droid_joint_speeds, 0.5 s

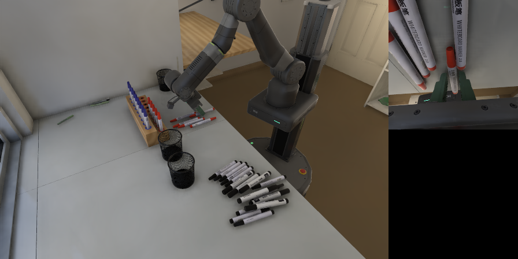R joints 19 49 80 0 81 -1, 446 -204 838, -48 16 -87, -31 -95 -1, 20. Torso joints 397. Base. Camera 1084 435 1503, -51 -56 -65, -71 70 -4

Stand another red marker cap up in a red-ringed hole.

[0.00, 0.00, 0.00, -0.01, 0.00, 0.01, 1.00, 0.000, 0.000, 0.000, 0.000]
